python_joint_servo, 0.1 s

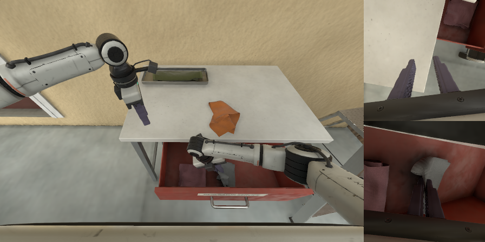R joints 48 16 -92 78 44 -100 71, 372 -184 651, -5 -51 -86, 0 -86 51, 4. L joints 81 36 -81 94 86 -89 -13, 489 143 911, 0 -11 -99, -94 -34 4, 39. Torso joints 366. Base. Head 0 52. Camera 145 0 1328, 62 0 -79, 0 -100 0
right.servo_j([0.839, 0.283, -1.609, 1.366, 0.771, -1.745, 1.243])
right.gripper.move(0.004)
left.servo_j([1.412, 0.636, -1.422, 1.639, 1.508, -1.547, -0.233])
left.gripper.move(0.039)
torso.move(0.366)
base.move(0.000, 0.000, 0.000)
head.move(0.002, 0.907)

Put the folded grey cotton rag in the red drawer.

right.servo_j([0.831, 0.227, -1.621, 1.295, 0.759, -1.748, 1.240])
right.gripper.move(0.000)
head.move(0.002, 0.908)
